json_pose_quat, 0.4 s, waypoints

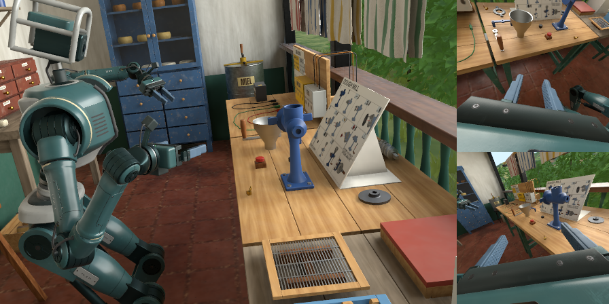R 380 -324 242, 60 79 -14, 80 -60 1, 110. L 316 434 220, 63 -48 -61, -61 -79 -1, 40. Base. Camera 426 -1324 560, 6 94 -33, 99 -11 -11
{"right": {"position": [0.380, -0.324, 0.242], "rotation": [0.290, -0.675, -0.339, -0.587], "gripper": 0.110}, "left": {"position": [0.316, 0.434, 0.220], "rotation": [0.140, 0.849, -0.292, 0.417], "gripper": 0.040}, "base": [0.000, 0.000, 0.000]}

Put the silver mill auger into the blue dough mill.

{"base": [0.031, 0.038, -0.102]}
